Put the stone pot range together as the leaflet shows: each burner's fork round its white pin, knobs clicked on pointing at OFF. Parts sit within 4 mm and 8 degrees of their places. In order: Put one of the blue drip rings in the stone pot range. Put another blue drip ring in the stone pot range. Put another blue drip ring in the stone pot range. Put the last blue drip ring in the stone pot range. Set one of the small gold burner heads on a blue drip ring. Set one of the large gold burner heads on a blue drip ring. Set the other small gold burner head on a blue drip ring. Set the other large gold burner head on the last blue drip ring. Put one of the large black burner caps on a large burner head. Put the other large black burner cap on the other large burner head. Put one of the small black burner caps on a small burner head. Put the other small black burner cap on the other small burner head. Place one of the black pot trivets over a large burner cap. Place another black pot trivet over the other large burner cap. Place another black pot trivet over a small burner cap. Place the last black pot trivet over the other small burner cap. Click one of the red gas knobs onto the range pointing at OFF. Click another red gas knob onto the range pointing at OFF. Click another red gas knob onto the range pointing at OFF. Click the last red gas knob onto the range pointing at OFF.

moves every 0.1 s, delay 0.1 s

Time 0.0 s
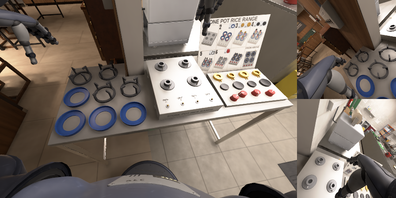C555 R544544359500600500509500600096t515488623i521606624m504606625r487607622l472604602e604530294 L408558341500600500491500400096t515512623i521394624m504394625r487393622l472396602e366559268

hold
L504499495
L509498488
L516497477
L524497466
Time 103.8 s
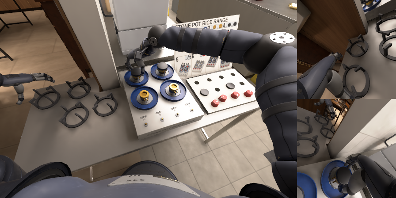C555 R483601365499600502415498553063t515506625i524585626m507585626r490542557l478541552e571542311 L361615339501600500447501415096t515535607i521371608m504371609r488370606l469376584e361549245

R510484498r500499503l501499505
R521483496r500501505e519488494
R536488494l501499504e532491490
R548495492499500500500r500501503l500500502e541496486
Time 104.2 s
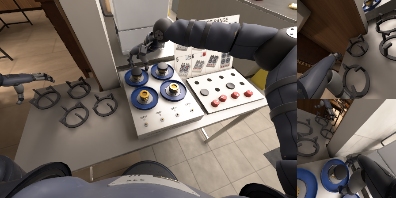C555 R489595364499600502415498553068t515505624i524588626m507589625r490541562l479539557e576539309 L361615339501600500447501415096t515535607i521371608m504371609r488370606l469376584e361549245

R554502490r500500502
R554505490l500500501
R554508491
R554508491r500499501e539507476
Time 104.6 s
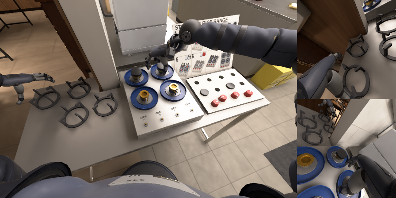C555 R509595361499600502415498553068t515505624i524589626m507589625r490541565l478539559e595539302 L361615339501600500447501415096t515535607i521371608m504371609r488370606l469376584e361549245

R554509492e536505474
R554508493
R554509494499500499500
R555509496
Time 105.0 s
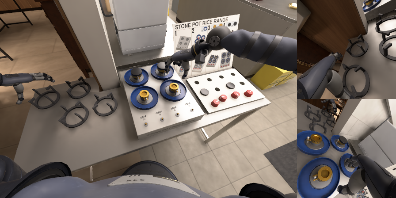C555 R535599357499600502415498553068t515505624i524589626m507589625r490540566l479539560e611542291 L361614339501600500447501415096t515535607i521371608m504371609r488370606l469376584e361549245

R555509498e523510475
R555509499e520508476
R554509500e516508479
R554509501e513508482
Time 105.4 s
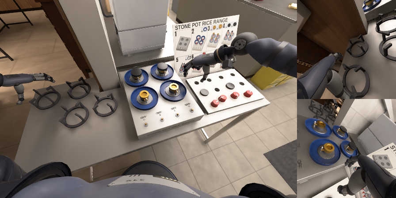C555 R559604356500600501415499553068t515505624i524589626m507589625r490540566l479539560e622548279 L361615339501600500447501415096t515535607i521371608m504371609r488370606l469376584e361549245

R555508503499500500500e510507484
R555508504e508506488
R554509505e505506491
R553509506
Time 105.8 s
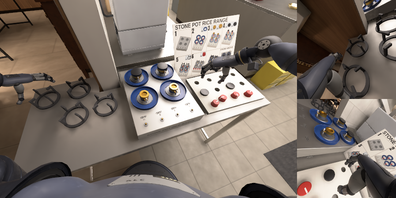C555 R583607357499600500415499553068t515505624i524589626m507589625r490540566l479539560e627551272 L361615339501600500447501415096t515535607i521371608m504371609r488370606l469376584e361549245

R554511506
R553513507
R549516506
R542518505499500499500
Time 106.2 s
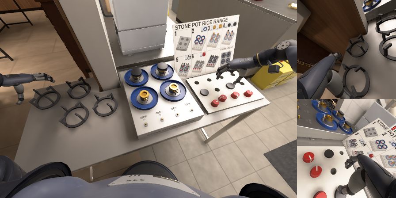C555 R606612360499600500415499553068t515505624i524589626m507589625r490540566l479539560e627554272 L361615339501600500447501415096t515535607i521371608m504371609r488370606l469376584e361549245

R529519504
R516517502
R507510501e497501503
hold
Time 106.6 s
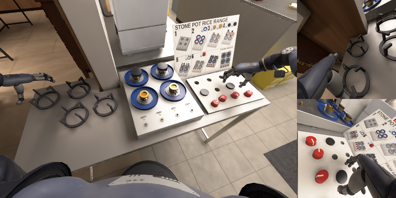C555 R617620361500600499415500553068t515505624i524589626m507589625r490540566l479539560e624559276 L361615339501600500447501415096t515535607i521371608m504371609r488370606l469376584e361549245

R500500500
hold
R500501500t500504500i500497500m500496500
R500505500t500512500i500489500m500488500
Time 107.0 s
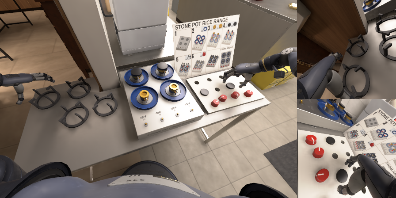C555 R617620361500600499415500553068t515505624i524588626m507589625r490540566l479539560e624558276 L361614339501600500447501415096t515535607i521371608m504371609r488370606l469376584e361549245

R500510500501500500500t500512500m500488500
R500511500t500511500i500489500m500488500
R500509500t500510500i500488500m500489500
R500504500t500508500i500494500m500495500
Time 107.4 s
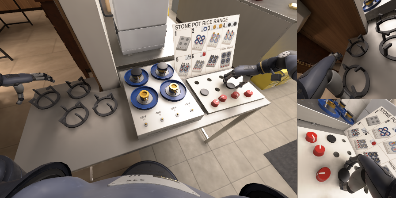C555 R617624361500600500415500553042t515518624i524576626m507575625r490540566l479539560e623560276 L361614339501600500447501415096t515535607i521371608m504371609r488370606l469376584e361549245

Rt499498500i499494500m500501500
Rt500506499i499497499m500497499l500500499
Rt501514497i499493498m499492498r500500497l501500497
Rt502522495i499491498m499490497
Rr500500497
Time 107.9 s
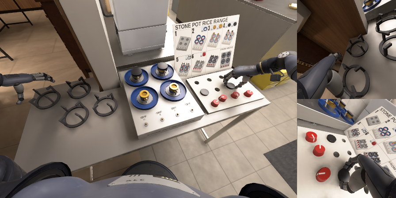C555 R617624361500600500415500553039t515518625i524571626m506572625r490540565l479539559e623560277 L361615339501600500447501415096t515535607i521371608m504371609r488370606l469376584e361549245

Rt502522495i499489498m500490497r500500497l501500497
Rt501521495
Rr500500497
Rr500500497l500500498
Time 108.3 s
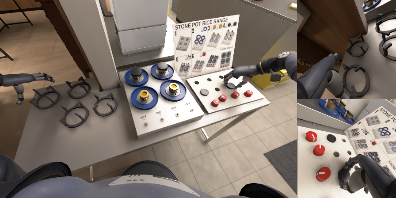C555 R617624361500600501415500553037t516519624i524571626m506571625r491540561l479539555e623560276 L361615339501600500447501415096t515535607i521371608m504371609r488370606l469376584e361549245

R500500500
R500497500
R500492500r499501498l500501498
R498487499
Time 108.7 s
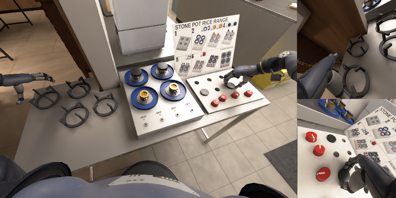C555 R617623361500600500415500553037t515520624i524571626m506572625r491540558l479539553e623560276 L361614339501600500447501415096t515535607i521371608m504371609r488370606l469376584e361549245

R491479498
R482474496
R468474493r500502499l500501499e510483485
R455478489 Le500499499
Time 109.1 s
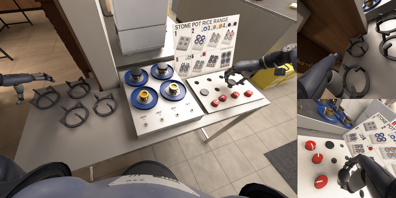C555 R612614360500600500415500553037t515520624i524571626m506572625r490541557l479540552e625556273 L361614339501600500447501415096t515535607i521371608m504371609r488370606l469376584e361549245

R448482488e506489488
R447485488
R447489488
R447488489
